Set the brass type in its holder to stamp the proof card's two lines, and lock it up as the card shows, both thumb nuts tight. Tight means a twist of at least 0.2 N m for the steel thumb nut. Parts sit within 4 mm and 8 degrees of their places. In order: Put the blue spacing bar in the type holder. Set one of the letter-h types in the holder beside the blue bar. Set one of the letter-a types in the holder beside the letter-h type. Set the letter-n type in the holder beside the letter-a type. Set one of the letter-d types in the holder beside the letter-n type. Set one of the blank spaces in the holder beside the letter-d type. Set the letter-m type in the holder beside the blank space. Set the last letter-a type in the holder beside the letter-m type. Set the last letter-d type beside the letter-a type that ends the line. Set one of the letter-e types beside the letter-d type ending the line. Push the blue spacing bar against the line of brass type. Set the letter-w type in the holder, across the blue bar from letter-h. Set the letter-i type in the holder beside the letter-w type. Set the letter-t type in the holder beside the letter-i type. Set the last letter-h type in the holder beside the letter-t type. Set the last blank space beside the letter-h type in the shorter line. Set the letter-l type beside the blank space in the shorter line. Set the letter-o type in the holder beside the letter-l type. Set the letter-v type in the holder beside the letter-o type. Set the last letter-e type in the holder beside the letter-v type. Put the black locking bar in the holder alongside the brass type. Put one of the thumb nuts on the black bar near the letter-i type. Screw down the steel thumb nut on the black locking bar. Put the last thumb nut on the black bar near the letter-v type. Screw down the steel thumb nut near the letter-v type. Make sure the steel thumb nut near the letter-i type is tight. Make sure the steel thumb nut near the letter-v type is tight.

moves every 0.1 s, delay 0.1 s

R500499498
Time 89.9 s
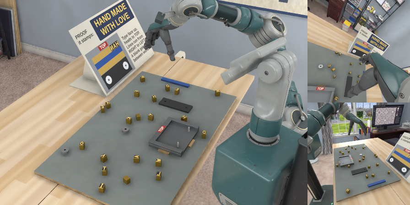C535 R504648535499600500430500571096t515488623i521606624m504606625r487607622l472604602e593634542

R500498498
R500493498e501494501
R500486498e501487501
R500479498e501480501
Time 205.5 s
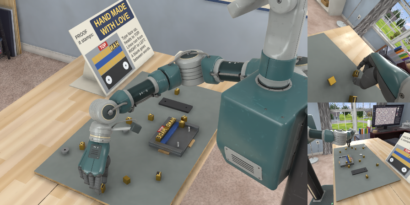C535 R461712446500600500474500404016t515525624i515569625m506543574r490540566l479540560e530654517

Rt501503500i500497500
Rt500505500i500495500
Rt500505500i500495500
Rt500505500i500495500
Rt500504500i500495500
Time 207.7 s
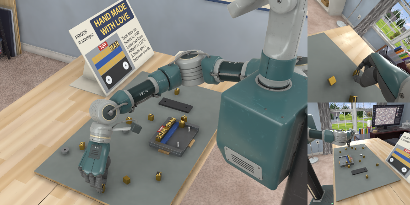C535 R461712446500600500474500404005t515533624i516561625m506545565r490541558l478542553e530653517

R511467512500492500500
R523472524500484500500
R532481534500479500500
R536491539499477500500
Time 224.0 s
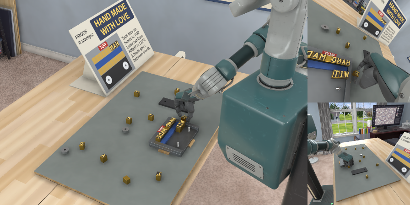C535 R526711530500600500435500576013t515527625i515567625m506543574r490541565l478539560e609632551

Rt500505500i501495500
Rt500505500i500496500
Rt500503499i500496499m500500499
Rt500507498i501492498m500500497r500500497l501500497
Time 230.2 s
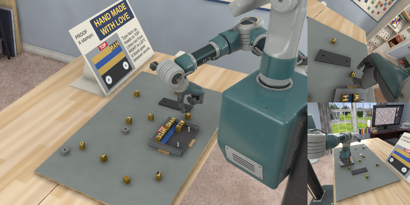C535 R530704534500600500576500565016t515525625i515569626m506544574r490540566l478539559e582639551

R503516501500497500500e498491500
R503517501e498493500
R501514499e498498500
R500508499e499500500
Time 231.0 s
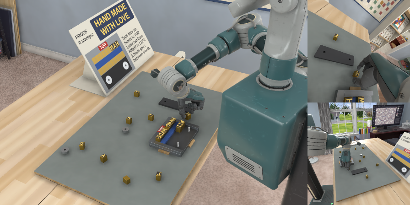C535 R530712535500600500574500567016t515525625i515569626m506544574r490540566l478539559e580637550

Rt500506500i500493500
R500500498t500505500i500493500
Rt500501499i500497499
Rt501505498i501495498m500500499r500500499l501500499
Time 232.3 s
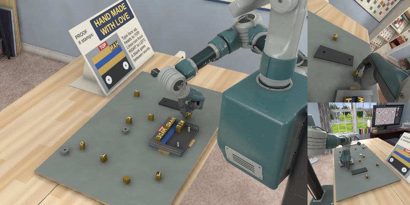C535 R531710535500600500574500567006t515532624i516561625m506544568r490540560l479540554e580635551

R496476488500474499500e496458495
R494484484500466499500m500500498r499501499l500501499e497472495
R492490481500464499500
R491495478501463499500
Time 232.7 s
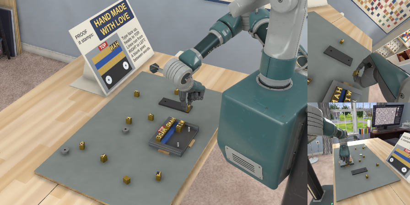C535 R529700531500600500550500586006t515532624i516561625m506544566r490541559l478541553e578619549

R490496477501464499500r500501499
R490498476500464499500
R490499477500464500500e506500501
R491500477500464500500
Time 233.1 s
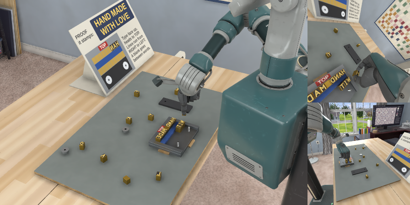C535 R526699524501600502507498600006t515532624i516561625m506544564r490542558l478542552e577615548

R491501477501464500500
R490502477501464500500
R490504478500464500500
R491508480500464500500
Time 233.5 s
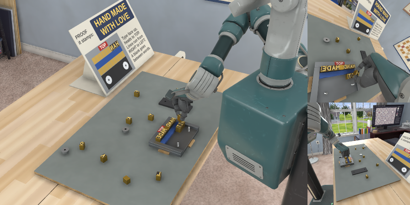C535 R521699514501600503451497587006t515532624i516561625m506544564r490542558l478542552e579615548

R493511482500465500500e522514506
R496512488500472500500e527523508
R499510494500480501500e528524507
R500506498500490501500e518514504
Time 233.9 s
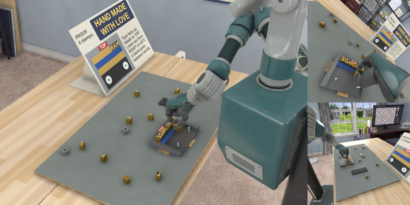C535 R518703507500600504417498555006t515532624i516561625m506544564r490542558l478542552e586619550

hold
hold
hold
R502504502500500500500e507507500
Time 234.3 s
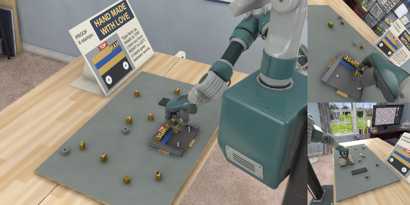C535 R518705507499600504412497547006t515532624i516561625m506544564r490542558l478542552e590623551

R503508504e512512502
R503510503e511515502
R501508501e507514501
R500505501
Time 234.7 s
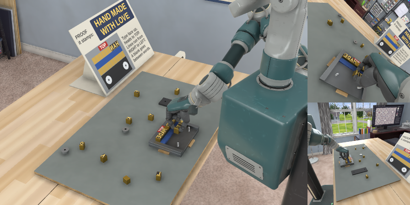C535 R519707508499600504412497547006t515532624i516561625m506544564r490542558l478542552e593626552

R500501501
hold
hold
R500500499
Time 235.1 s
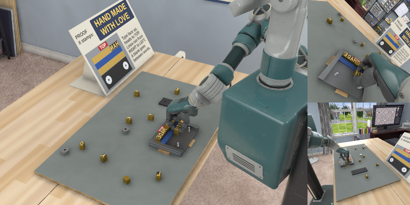C535 R519709509499600504412497547006t515532624i516561625m506544564r490542558l478542552e594628552

hold
Rt500505499i500495499
Rt500502500i500498500
Rt500499500i500501500
Rt500499500i500501500
Rt500498500i500502500
hold
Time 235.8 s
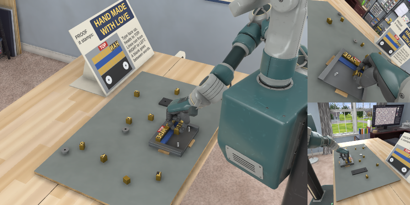C535 R519709509499600504412497547008t515530624i515562626m506544564r490542558l478542552e594628552

hold
Ri500501500m500500502r500500502l500499502
Ri500501500r500500503l500499503
Rr500500502l501498502
Rt500499500m500500502r500500502l501498503
R500498498m500500502r500500502l501499502
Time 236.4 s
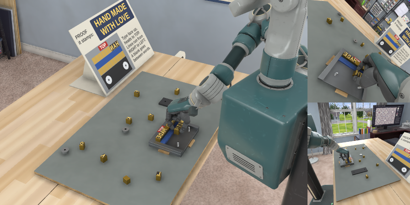C535 R519709509499600504412497547010t515529624i516564626m507544566r490542560l478540555e594628552

R500495498m500500502
R500490498i499501500m500501503r500500502l500500501
R499485497t500498500i499503500m500501503r500500502l500500502
R494484489500502500500t500496500i499504500m500501503
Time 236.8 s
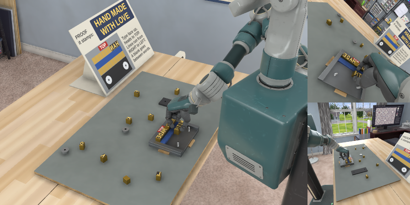C535 R519706509499600504412497547011t515528624i515565626m507544569r490542562l479539557e594627552

R486486479500503500500i500503500r500500502l500500502
R475491467499505499500m500500502
R468496458499506499500r500499501
R465499453500507500500r500499501e424507479
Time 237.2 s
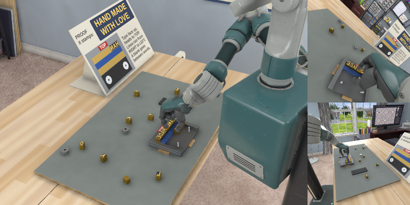C535 R514701502499600503414498551017t515525624i515568626m507545571r490542564l478539559e582625550

R466500452500507500500m499499501e427508471
R467499453500507500500r500499501
R467499453499507500500m500499501
R466499453499506501500m500500501
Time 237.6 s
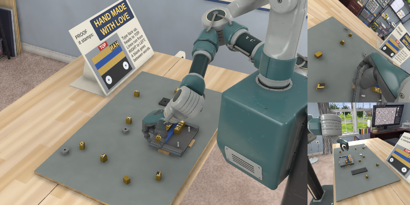C535 R498701481500600502420499560017t515525624i515569626m506544573r490540566l478539559e552628540

R466500453499506501500m500500501
R466502453500507500500e458523457
R468504455500507500500e466538458
R476509465499505500500e480543469
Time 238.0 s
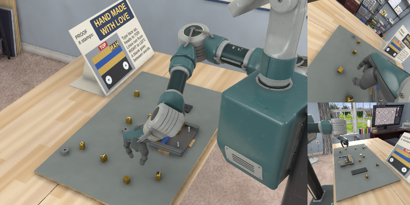C535 R484701462500600501426499568016t515525624i515569626m506544574r490540566l478539559e532634523

R485512479499503501500e491536480
R494508491e497519490
R499503497e500508497
hold
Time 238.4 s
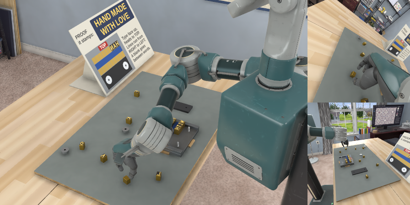C535 R478705454500600500429500571016t515525624i515569626m506544574r490540566l478539559e526648513

R501500500500500500500
R501502500
R500508502e504511502
R500515503e507522502
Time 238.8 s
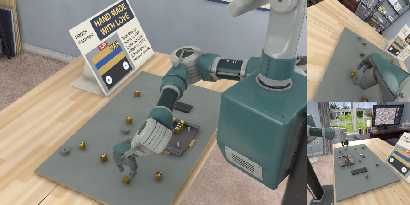C535 R478706454500600500429500571016t515525624i515569626m506544574r490540566l478539559e526649513

R501518503e508525501
R501515501e506519500
R501509500e503511498
hold
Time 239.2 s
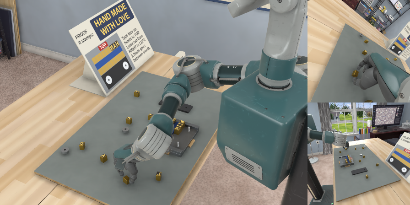C535 R478712455500600500429500571016t515525624i515569626m506544574r490540566l478539559e529657514

hold
Rt500503500i500496500
Rt500505500i500494500
Ri500494500
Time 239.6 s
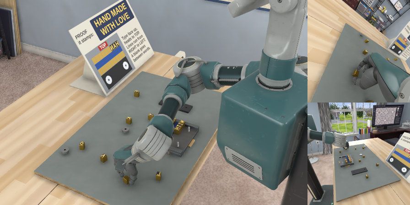C535 R478712455500600500429500571015t515526624i515567626m506544574r490540566l478539559e529658513

Rt500504500i500493500
Rt500504500
Rt500504500
Rt501501500i501496499
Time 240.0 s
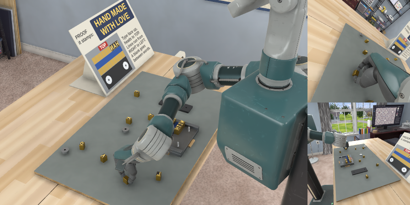C535 R478712455500600500429500571007t515530625i515561626m506544574r490540566l478539559e529658514

Rt501505498i502492497m500500498r500500498l501500499
R500500499t501506498i502491497m500500497r500500497l501500497
Rt500509498i501491498
Rm500500497r500500497
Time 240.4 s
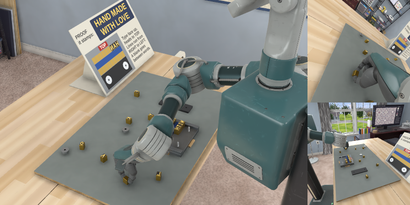C535 R478712455500600500429500571007t515530624i516559625m506544572r490540564l479539557e529658514

Rm500500497r500500497l500500498
Rt501508498m500500497l500501498
R501498499t501505499i501494498m500500497r500500497l500501498
R501487499t501504499i501495498r500501498e501502500
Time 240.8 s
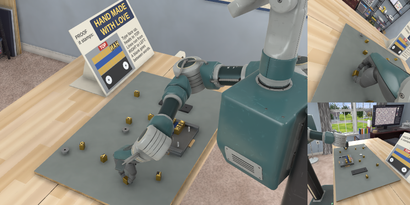C535 R478712455500600500429500571006t515530625i516559626m506544569r490540561l479539555e529658513

R502475501i501496499m500500499r500501500e501497503
R509469510500499500500t501503499i500497499m500500501l500500501e506489514
R516470521500496500500t501507498i501494498r500500502e514481526
R525479531500495500500t501508498i501493498r500501500e522469537
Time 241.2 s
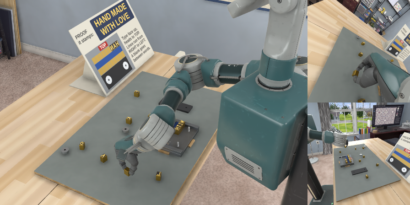C535 R479704457500600500429500570007t515530625i516559626m506544567r490541560l479540554e530656516

R530489538500494500500i501492498m500500499r500501499l500500499e529457542
R533497541500494500500t501509498m500500498r500501498l500501498e537458543
R533499541500494500500m500500497r499501498
R533500540500494499500t501508498i501492497
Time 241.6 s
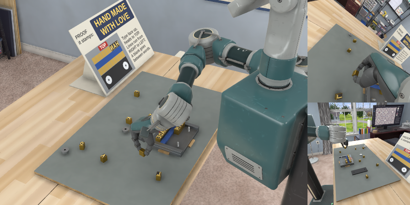C535 R492699474499600500423499563006t515531624i516559626m506544567r490542559l478541553e542642532

R533499540500494499500t500506498
R532499540501494500500t500505499i501494498
R532500540501494500500t500507498i501493498m500500501r500499500
R532504539500494499500t501509498
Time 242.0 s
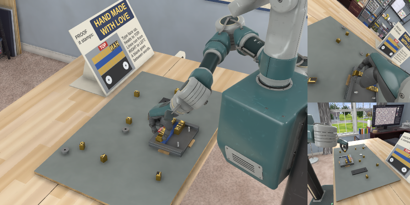C535 R506699491499600501417499556007t515530624i516559626m506544565r490542558l478541553e565636546

R530509536500494499500m500500499r500500499e573503514
R521515525500495500500i501492498e555509507
R511517513500497500500t501508498e531511502
R503512504
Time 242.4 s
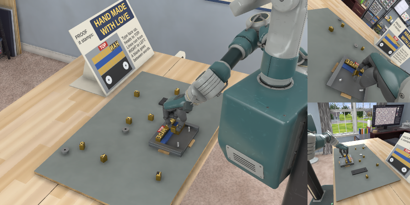C535 R516703504499600500413499550006t515531624i516559626m506544565r490542558l478541553e591637552

hold
hold
Rt501506499i501493498
R501500499m500500501
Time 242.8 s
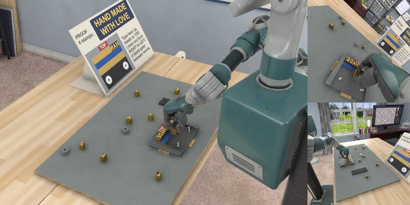C535 R516705505500600501413500549006t515531624i516559626m506544565r490542558l478541553e594638552

R502504501501498502500t501505499i501494498r500500501
R503508503501497504500i501495498m500500502l501499501
R504509503500498503500t500504499m500500502r500499502l501499502
R502506501m500500503r500499502
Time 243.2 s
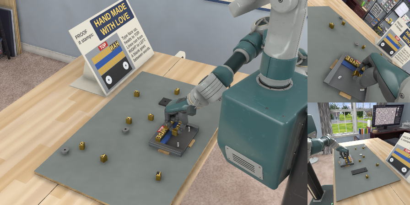C535 R517707506496600501412496547007t516530625i516559626m506544566r490542559l478541553e597640552

R500503500t500508498i501493498m500500501
R500501501t501509498i501492498m500500499r500500499l500501499
Rm500500498r500501498
Rm500500498l500501498
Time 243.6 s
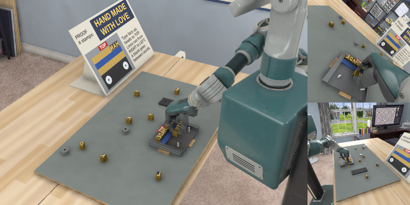C535 R518709507496600501412496547006t515530624i516559626m507544567r490541560l478541554e599641552

Rm500500498r500501498
Rt500507498
R500500499t500505498i501494498
Rt500502500i500498500m500500501r500500501
Rt500499500i500501500
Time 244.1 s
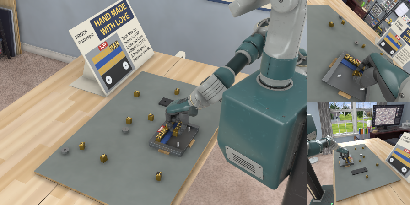C535 R518709507496600501412496547007t515530624i516559626m507544565r490542558l478541552e599641552

Rt500499500i500502500
Rt500498500i500502500
Rt500498500i499503500
Rt500497500i499504500
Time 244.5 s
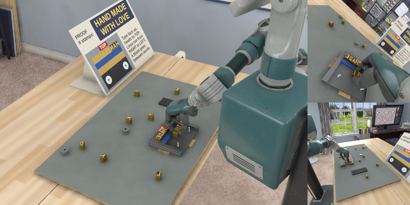C535 R518709507496600501412496547010t515528625i516561626m507544566r490542559l478541553e599641552

Rt500498500
Rt500501500i500504500m500500502r500500502l500500502
Rr500498504l500500503
Ri500501500r500499504l501498505
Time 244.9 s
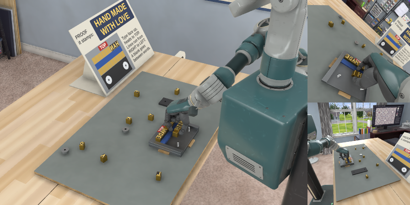C535 R518709507496600501412496547013t515527625i515565626m507544567r490542560l478541554e599641552

R500498498m500500502r500498503l501498503
R500495498i500501499r500500502l501499503
R500490498i500500499m500500502r500500502
R499485497500501500500t500499500i500501500m500500502l500500501
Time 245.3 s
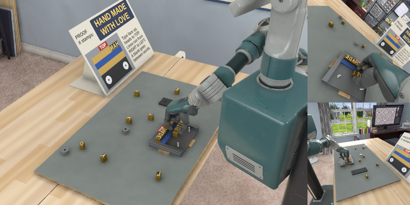C535 R518707507496600501412496547012t515528625i515566626m507544569r490540564l479539558e599640552

R495484490500508500500t500497500i500503500m500500502l500500501
R490487479500517500500m499500502r500500501
R487492464500526499500m499500502
R487496453500532499500m500500502l500500501e400514476
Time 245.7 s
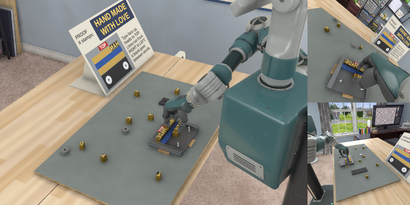C535 R516702502496600501420496560016t515525625i516568625m506544572r490541565l479539559e591639552

R486498447500536499500e392507461
R485499447501536499500m500500502e400498451
R484499448500536499500e413486442
R485499449500536499500e427477439
